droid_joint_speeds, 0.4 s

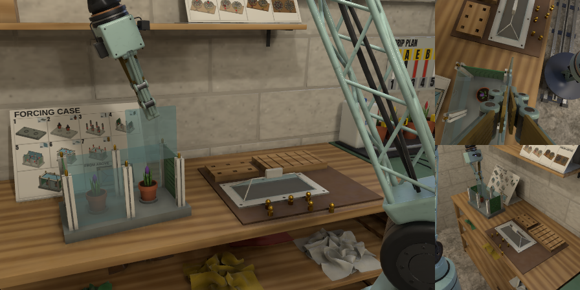R joints -1 22 90 -17 81 129, 701 -87 325, -20 -28 -94, -83 56 0, 2. Torso joints 18. Camera 74 658 550, 47 -83 -32, -87 -49 1

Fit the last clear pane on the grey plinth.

[0.00, 0.01, 0.03, 0.00, -0.04, 0.01, 1.00, 0.000]
